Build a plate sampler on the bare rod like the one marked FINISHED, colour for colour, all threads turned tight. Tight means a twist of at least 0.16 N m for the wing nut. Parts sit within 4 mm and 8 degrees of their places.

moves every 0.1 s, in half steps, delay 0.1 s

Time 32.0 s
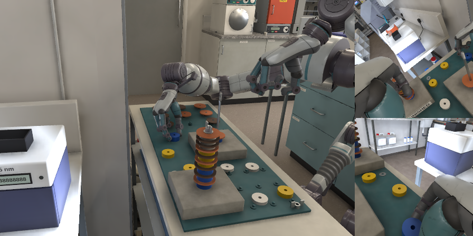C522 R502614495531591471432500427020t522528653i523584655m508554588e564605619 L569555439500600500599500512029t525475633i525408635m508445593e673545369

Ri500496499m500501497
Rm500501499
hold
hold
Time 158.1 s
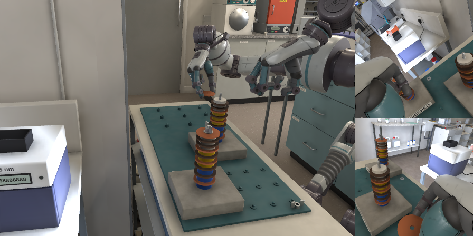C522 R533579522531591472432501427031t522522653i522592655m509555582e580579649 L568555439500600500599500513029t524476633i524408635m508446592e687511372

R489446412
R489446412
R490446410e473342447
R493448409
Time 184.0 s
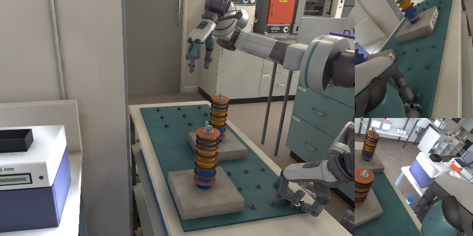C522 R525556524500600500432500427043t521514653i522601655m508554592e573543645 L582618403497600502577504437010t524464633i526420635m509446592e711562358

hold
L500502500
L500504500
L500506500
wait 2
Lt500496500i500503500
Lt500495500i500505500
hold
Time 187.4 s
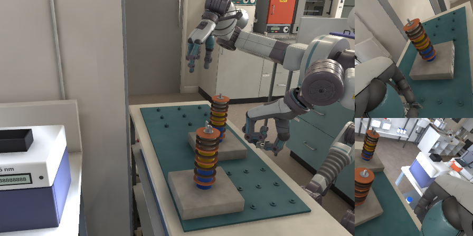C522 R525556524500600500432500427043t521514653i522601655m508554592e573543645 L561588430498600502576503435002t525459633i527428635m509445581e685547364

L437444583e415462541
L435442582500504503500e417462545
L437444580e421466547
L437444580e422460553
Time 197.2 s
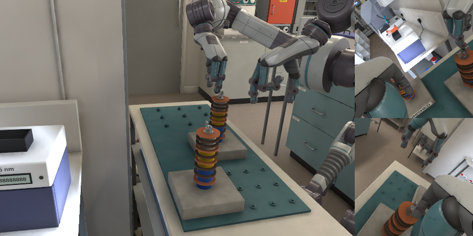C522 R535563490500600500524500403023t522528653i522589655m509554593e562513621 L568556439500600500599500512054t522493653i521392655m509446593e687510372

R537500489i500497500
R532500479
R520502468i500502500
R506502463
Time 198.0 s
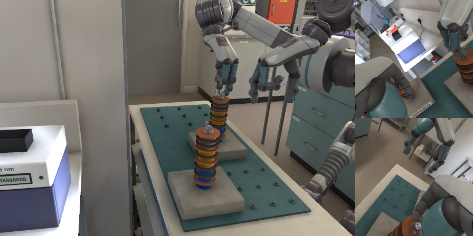C522 R541563481500600500524500403021t522528653i523585654m509554593e560507614 L568555439500600500599500512054t522493653i521392655m509446593e687510372

R463502504i499504500
R467500516i499502500
R476500527
R486500534i499498500
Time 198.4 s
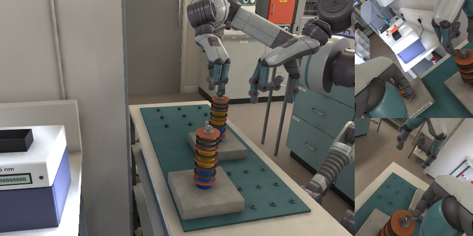C522 R534563481500600500524500403025t522528653i522592655m509554593e559508612 L568555439500600500599500512054t522493653i521392655m509446593e687510372

R499500536
R512500535i500495500
R525502527i500494500
R533502519i501492499
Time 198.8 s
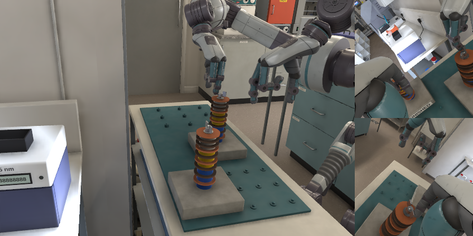C522 R533563488500600500524500403026t522528653i521594655m509554593e561512618 L568556439500600500599500512054t522493653i521392655m509446593e687510372

R538500505
R539500490i500496499
R532500479
R522502469i499501500
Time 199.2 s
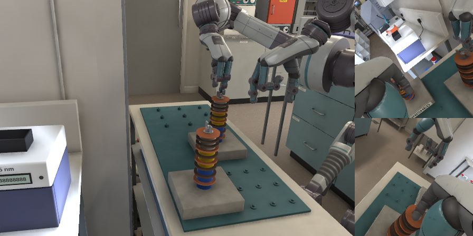C522 R540563489500600500524500403021t522528653i523585654m509554593e562513621 L568555439500600500599500512054t522493653i521392655m509446593e687510372

R506502463i499503501
R495502462i499504501
R480502469i499505501
R472502478i499505500
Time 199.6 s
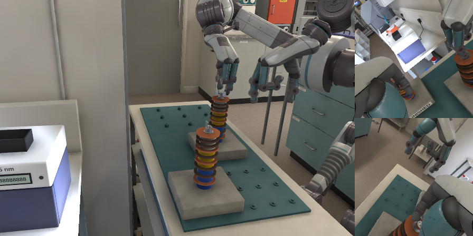C522 R542564483500600500524500403021t522528653i523584654m509554593e561509616 L568555439500600500599500512054t522493653i521392655m509446593e687510372

R465500490i499505500
R463500501i499504500
R465500515
R473502528
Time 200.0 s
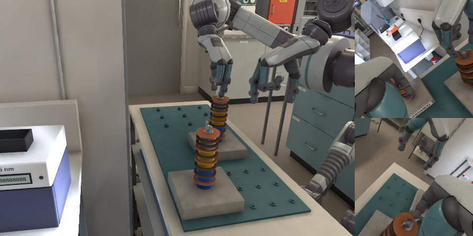C522 R536564480500600500525500403024t522528653i522590655m509554593e559508612 L568555439500600500599500512054t522493653i521392655m509446593e687510372

R486500534i499499500
R498500538i500497500
R513500534i500496500
R524500529i500494500
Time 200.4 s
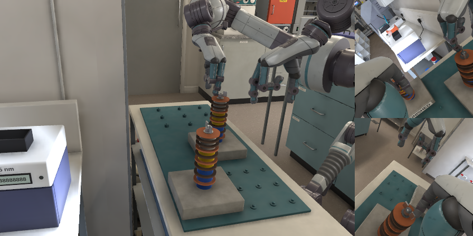C522 R533564486500600500524500403025t522528653i521593655m509554593e560511616 L568555439500600500599500512054t522493653i521392655m509446593e687510372

R532500517
R537500506i500494499
R539502490i500496499
R534502480
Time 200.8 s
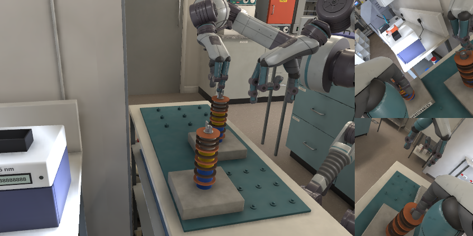C522 R539564490500600500524500403022t522528653i522586655m509554593e562514621 L568555439500600500599500512054t522493653i521392655m509446593e687510372

R522502469i499501500
R509502462i499503500
R495502462i499504500
R481502467i499505501
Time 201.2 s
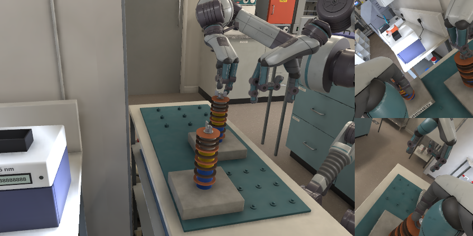C522 R543564485500600500524500403021t522528653i523584654m509554593e561510618 L568555439500600500599500512054t522493653i521392655m509446593e687510372

R470500477i499505501
R465500488i499505501
R463500504
R467500516i499502500
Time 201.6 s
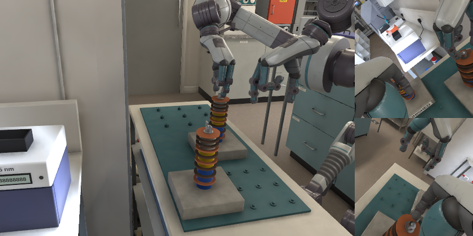C522 R538564480500600500525500403023t522528653i522588655m509554593e559508612 L568555439500600500599500512054t522493653i521392655m509446593e687510372

R473502528
R484500533
R498500535i500497499
R510500534i500496499
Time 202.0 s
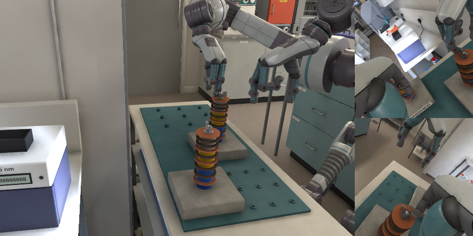C522 R533564484500600500524500403025t522528653i521593655m509554593e559511615 L568555439500600500599500512054t522493653i521392655m509446593e687510372

R524500529i500494499
R532500520
R537500506i500494500
R539500493
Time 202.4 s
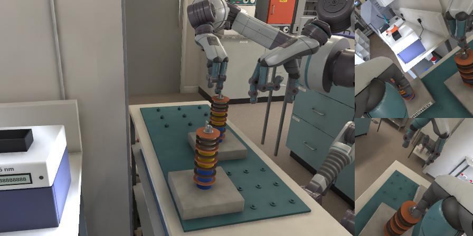C522 R536564490500600500524500403024t522528653i522589654m509554593e561514621 L568556439500600500599500512054t522493653i521392655m509446593e687510372

R532502479
R522502469
R509502462i499502500
R496502463i499504500
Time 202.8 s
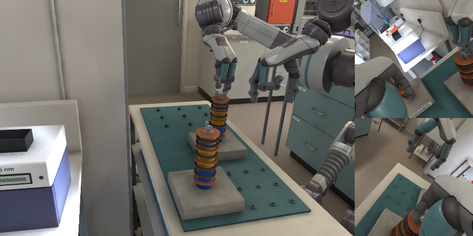C522 R542564486500600500524500403021t522528653i523584654m509554593e561511618 L568555439500600500599500512054t522493653i521392655m509446593e687510372

R483502469i499505500
R476500476i499506500
R480500486i499506501
hold
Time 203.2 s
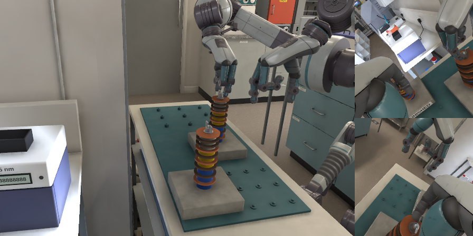C522 R540564480500600500524500403022t522528653i522586654m509554593e559508613 L568555439500600500599500512054t522493653i521392655m509446593e687510372

Ri499502500
Ri499501500
Ri499500500
Ri499499500
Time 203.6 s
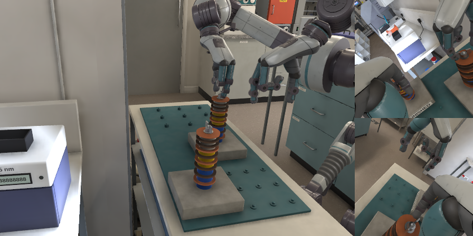C522 R539564480500600500524500403024t522528653i522591655m509554593e559508612 L568555439500600500599500512054t522493653i521392655m509446593e687510372

R497502500 L497502500
hold
Ri500498500
hold
Ri500497500
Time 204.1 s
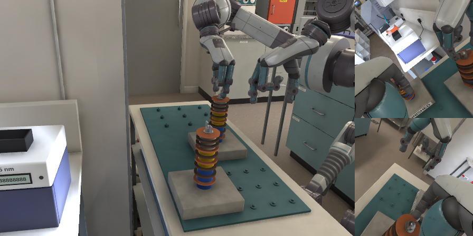C522 R538564480500600500524500403024t522528653i522590655m509554593e559508612 L568556439500600500599500512054t522493653i521392655m509446593e687510372

hold
R494502501i500497499
R487502501i500497499
R487500501
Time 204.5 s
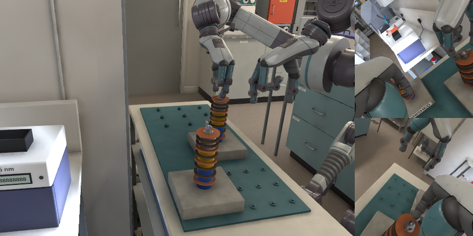C522 R538564480500600500524500403023t522528653i522589655m509554593e559508612 L568556439500600500599500512054t522493653i521392655m509446593e687510372

R492500501i500497500
hold
hold
hold
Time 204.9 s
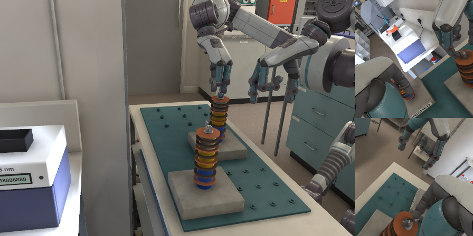C522 R537564480500600500524500403023t522528653i522588655m509554593e559508612 L568556439500600500599500512054t522493653i521392655m509446593e687510372

R498488499
R498478499
R500470500
R502472501t500501500
R502480501500498500500t500505500i500501500
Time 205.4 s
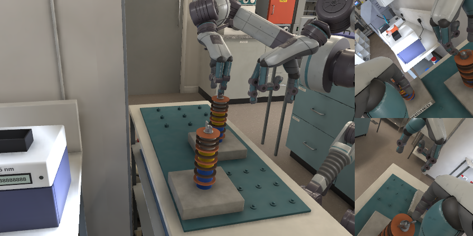C522 R536561480500600500524500403022t522528653i522587655m509554593e559507612 L568556439500600500599500512054t522493653i521392655m509446593e687510372

R503490500t500508500i500501500
R504494501500496500500t500506500i500499500
R507494500500496500500t500501499i501495499m500500499
R506494502500496500500t500499500i500499500m499500500
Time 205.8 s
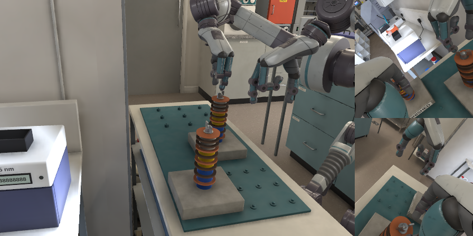C522 R537558480500600500526500403016t522534653i522587655m509554593e559506611 L568556439500600500599500512054t522493653i521392655m509446593e687510372

R504496501500496500500t499503500i500497500m500500501
R504496501500496500500t500502501i500497501m500500501
Rt500503500i500496500
Rt500503500i500495500
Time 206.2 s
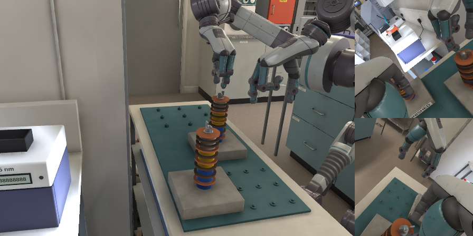C522 R538557480500600500529500404012t521536653i523583655m508554593e559506611 L568556439500600500599500512054t522493653i521392655m509446593e687510372

R500500500i500497499m500500499
Rt500505499i501494499m500500496
Rt500501500i500498500m500500501
R501502498t500502500i500498500m500500501
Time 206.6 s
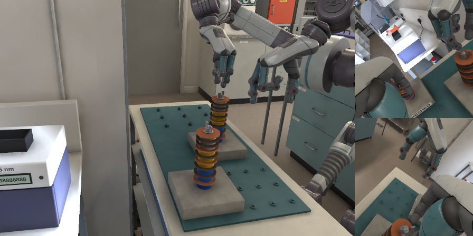C522 R538557480500600500529500404006t521539653i523578654m509554592e559506611 L568556439500600500599500512054t522493653i521392655m509446593e687510372

R503512492500508500500t500498501i500501501m500500502
R503526485500516500500
R505538486500514500500
R503540492500510500500
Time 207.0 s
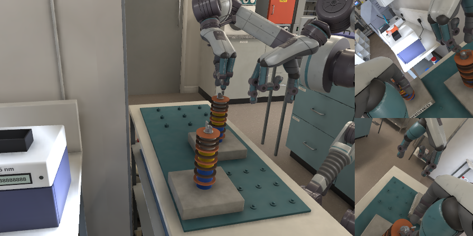C522 R539559479500600500524500403006t521539654i524578655m509554593e560506611 L568556439500600500599500512054t522493653i521392655m509446593e687510372

R501528498500516500500
R500512500498528499500e518482513
R500500500499536502500e526470516
R502498501499538502500
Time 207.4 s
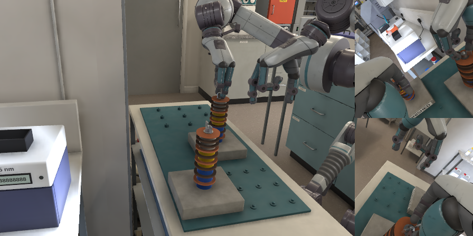C522 R539565477501600500511500401007t521539654i524578655m509554593e561505612 L568556439500600500599500512054t522493653i521392655m509446593e687510372

R500498500499538502500
R499500502500538500500
R500500500500538500500
R500500500500538500500t501501499
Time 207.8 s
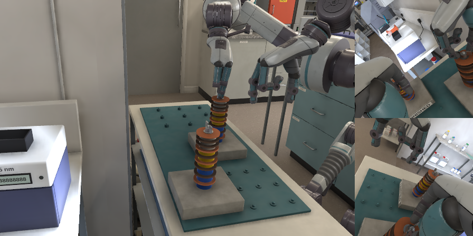C522 R539565478500600500484500401007t521538654i524578655m509554593e566498614 L568556439500600500599500512054t522493653i521392655m509446593e687510372

R502500501500538500500
R502500501502538501500
R500500500500540503500i500499499
R500500500500540503500
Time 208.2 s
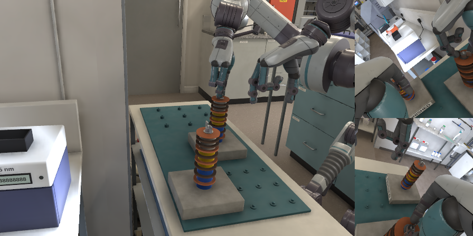C522 R539565478501600500459500409007t520538653i524578655m509554593e573487612 L568556439500600500599500512054t522493653i521392655m509446593e687510372

R500500500500538500500i499499499e535444471
R500500500500538500500e519466477
R499500502500540500500t503506499i500495499m500500498e507480480
R499500502500538500500t504511498i501489498m500499496e500490483
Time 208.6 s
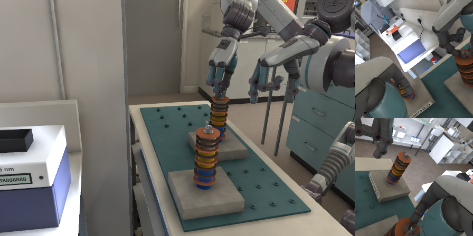C522 R539565477500600500433500425008t518538653i524578655m509554593e579476605 L568556439500600500599500512054t522493653i521392655m509446593e687510372

R500500500502532501500t504516496i502485496e491500484
R499500502502526501500t505514497i502486496m500500496e487508491
R499500502500522500500t505510498i501490497m500500496
R499498502500516500500t506505499i500494498m500500496
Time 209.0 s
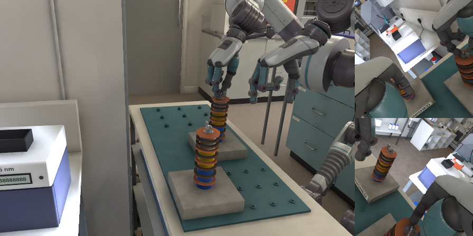C522 R539565477500600500421500439002t516541652i525575655m509554589e577477604 L568556439500600500599500512054t522493653i521392655m509446593e687510372

Rt506504500i500496499m500500496
R500500503502504501500t505502500i499498499m500500496 L502500501
Rt505501500i499499499m500501498
Ri499499500m500501501
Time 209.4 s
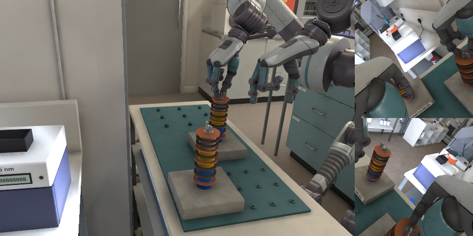C522 R539565477500600500417500445003t516541652i525576655m509554583e578475602 L568556439500600500599500512054t522493653i521392655m509446593e687510372

R499498502500502500500t505500500i499499500m500500503
Rm500500504
Rt505500501i499500500m500500504
R500500503t505500501m500500503 L500498503
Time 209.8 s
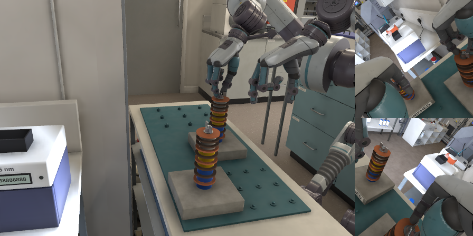C522 R539565477500600500417500445004t516540652i525576655m509554585e578475602 L568556439500600500599500512054t522493653i521392655m509446593e687510372

Rm500500503
hold
Rm500500502
hold
R499500502500506500500e496504499
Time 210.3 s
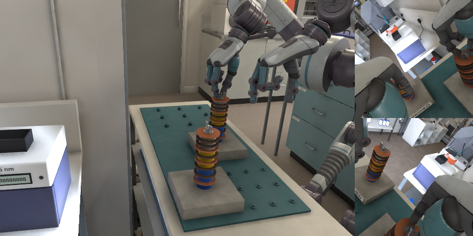C522 R539565477500600500417500445004t516541653i525576655m509554590e578475602 L568556439500600500599500512054t522493653i521392655m509446593e687510372

R500500500500512500500e493504495
R500500500500514500500
Rt506499501m500500501
L500500500
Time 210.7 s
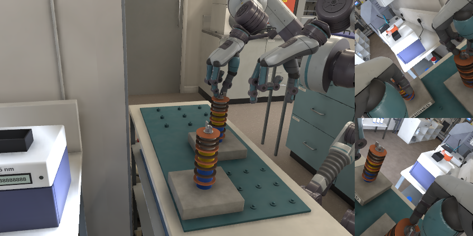C522 R539565477500600500413500450004t514540653i525576655m509554590e577476601 L568556439500600500599500512054t522493653i521392655m509446593e687510372

hold
Rt507500500
R500500503500506500500e497502498
R502500501500512500500e493502493
R500500500500514500500
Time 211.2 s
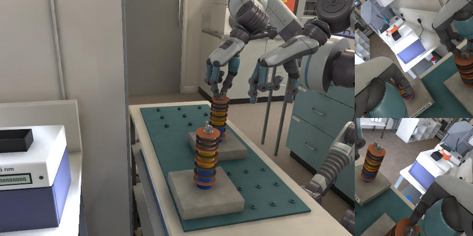C522 R539565477500600500412500452004t514540652i525576655m509554591e577476601 L568556439500600500599500512054t522493653i521392655m509446593e687510372

Re497498490
hold
hold
hold
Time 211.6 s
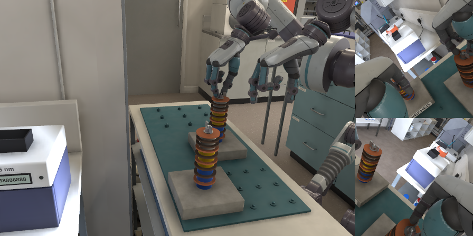C522 R539565477500600499410500455005t513540652i525576655m509554591e576476600 L568556439500600500599500512054t522493653i521392655m509446593e687510372

R500500503502488501500
R500500503502472501500
R499498504500462500500
R499500504498462499500t507499501i499501500
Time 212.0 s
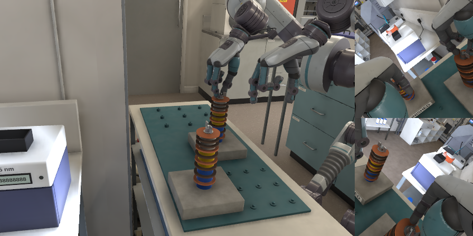C522 R539565477499600500417500444005t515540652i524576655m509554591e575479603 L568556439500600500599500512054t522493653i521392655m509446593e687510372

R499500502498462499500t505493501i499507500
R500494500500464500500t503482501i498518500m500500501
R499474502500476500500t502476500i498524500m500500502
R499456509t500481500i498519500
